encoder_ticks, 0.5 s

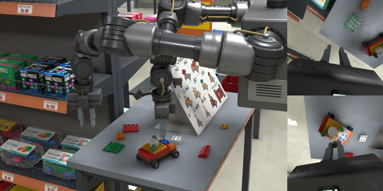R joints 98 -19 -110 92 -67 7 4, 390 106 113, 0 0 -100, 28 -96 0, 14. L joints 100 11 -120 64 -69 21 -109, 640 181 151, 0 0 -100, -96 -28 0, 26. Torso joints 744. Base. Camera -15 1354 788, 33 -87 -38, -94 -34 -4
3159,1836,794,3090,1283,2124,2097,14,3186,2172,686,2776,1264,2285,802,26,744,0,0,2048

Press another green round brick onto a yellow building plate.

3146,1832,784,3084,1289,2113,2094,0,3186,2172,686,2775,1264,2285,802,26,744,0,0,2048
